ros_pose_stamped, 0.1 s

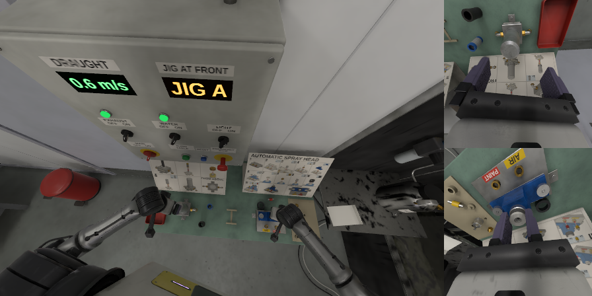R 321 -237 107, 0 0 -100, 4 100 0, 27. L 196 264 245, 0 0 -100, 0 100 0, 94. Base. Camera 219 20 939, 41 14 -90, 32 -95 0
right_pose: {position: {x: 0.3205, y: -0.2366, z: 0.1073}, orientation: {x: -0.019, y: -1.000, z: -0.001, w: 0.000}}
right_gripper: {position: 0.0274}
left_pose: {position: {x: 0.1956, y: 0.2643, z: 0.2454}, orientation: {x: -0.001, y: 1.000, z: -0.001, w: 0.000}}
left_gripper: {position: 0.0940}
base: {forward: 0.0000, left: 0.0000, turn_left: 0.000}

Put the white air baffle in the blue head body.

right_pose: {position: {x: 0.3205, y: -0.2367, z: 0.1017}, orientation: {x: -0.019, y: -1.000, z: -0.001, w: 0.000}}
right_gripper: {position: 0.0165}
left_pose: {position: {x: 0.1957, y: 0.2643, z: 0.2454}, orientation: {x: -0.001, y: 1.000, z: -0.001, w: 0.000}}
